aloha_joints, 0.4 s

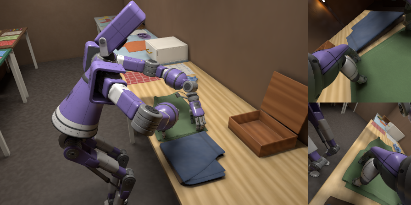R joints 102 79 -105 130 96 -40 -52, 310 -184 20, 0 1 -100, 1 100 1, 58, tips 15 10 124, 21 83 126, 4 83 125, -13 84 122. L joints 102 -2 -92 58 99 -49 -39, 514 -186 21, 0 0 -100, 1 100 0, 58, tips 15 -10 125, 21 -83 125, 4 -83 125, -13 -84 121. Torso joints 386. Base. Camera -20 -1213 820, 24 84 -49, 95 -31 -5
[1.782, -0.031, -1.603, 1.016, 1.720, -0.847, -0.685, 0.60, 0.015, -0.010, 0.125, 0.021, -0.083, 0.125, 0.004, -0.083, 0.125, -0.013, -0.084, 0.121, 1.781, 1.373, -1.837, 2.262, 1.684, -0.692, -0.911, 0.60, 0.015, 0.010, 0.124, 0.021, 0.083, 0.126, 0.004, 0.083, 0.125, -0.013, 0.084, 0.122, 0.386, 0.000, 0.000, 0.000]

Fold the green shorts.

[1.771, -0.034, -1.601, 1.001, 1.720, -0.845, -0.701, 0.60, 0.015, -0.010, 0.124, 0.021, -0.083, 0.125, 0.004, -0.083, 0.125, -0.013, -0.084, 0.122, 1.773, 1.360, -1.840, 2.252, 1.675, -0.681, -0.908, 0.60, 0.015, 0.010, 0.124, 0.021, 0.084, 0.126, 0.003, 0.084, 0.125, -0.013, 0.084, 0.122, 0.386, 0.000, 0.000, 0.000]
